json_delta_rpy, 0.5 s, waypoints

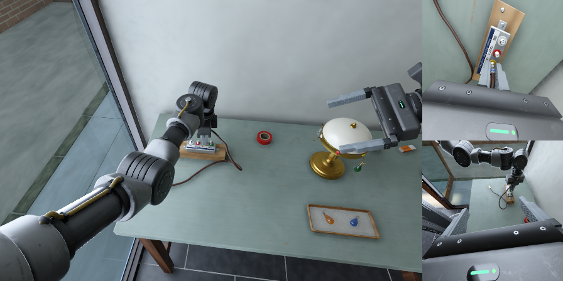R 508 -232 359, 5 87 -49, 98 6 19, 110. L 671 97 79, 0 0 -100, 99 14 0, 11. Camera 128 9 710, 65 8 -76, 12 -99 0

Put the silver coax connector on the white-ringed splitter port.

{"right": {"position": {"x": -0.8, "y": -0.3, "z": 0.2}}, "left": {"position": {"x": -1.0, "y": 0.4, "z": 1.1}, "rotation": {"roll": 0.1, "pitch": 0.3, "yaw": 8.2}, "grip": 0.06}}
